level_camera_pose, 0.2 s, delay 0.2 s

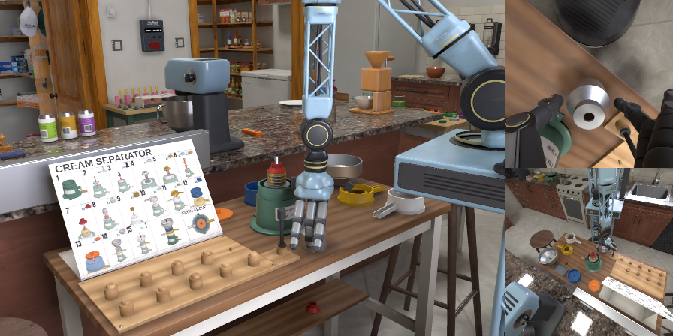R 156 539 1211, -1 100 -2, -29 -2 -96, 91, tips 0 -58 176, 30 125 157, 0 56 178, -30 122 160. Base. Camera 573, -1 28 96, 100 3 0
R539635553499600498471498404091t500500500i500500500m500500500r500500500 B500500500

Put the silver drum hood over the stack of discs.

R539635553499600498471498404081t500506500m500493500r500503497
